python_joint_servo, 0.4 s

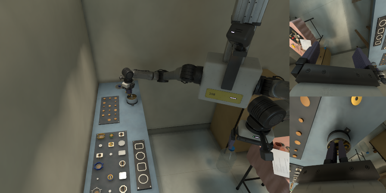R joints -50 33 79 109 62 -111 66, 35 -686 83, 0 0 -100, -96 28 0, 9. L joints 117 16 -100 71 -65 97 -125, 580 61 386, 0 0 -100, 0 -100 0, 94. Torso joints 339. Camera 1078 -129 914, -74 -30 -60, -36 93 -1
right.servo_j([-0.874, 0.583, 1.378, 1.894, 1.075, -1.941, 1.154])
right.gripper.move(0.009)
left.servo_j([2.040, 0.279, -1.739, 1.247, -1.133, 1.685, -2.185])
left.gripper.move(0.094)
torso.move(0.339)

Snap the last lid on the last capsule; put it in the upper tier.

right.servo_j([-0.864, 0.569, 1.349, 1.895, 1.059, -1.921, 1.154])
right.gripper.move(0.006)
